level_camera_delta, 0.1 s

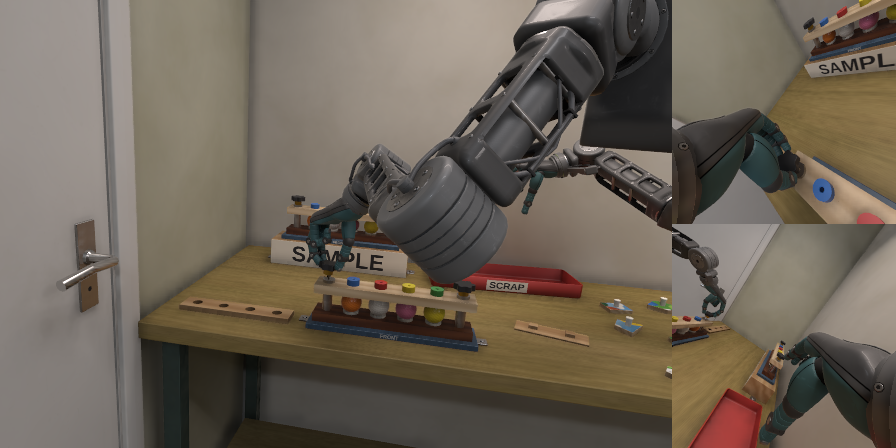R 450 166 1176, -49 87 5, -86 -50 12, 96, tips 15 -12 123, 21 106 124, 4 106 125, -13 107 122. L 4 273 880, -7 100 -3, 77 4 -64, 30, tips 15 -23 124, 23 -68 125, 7 -68 125, -10 -43 56. Base. Camera 1263, 1 22 98, 100 -6 0

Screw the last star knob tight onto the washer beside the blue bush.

R500500500t500500500 L500499500500500500485t502473492i499512496m499513496r500501501
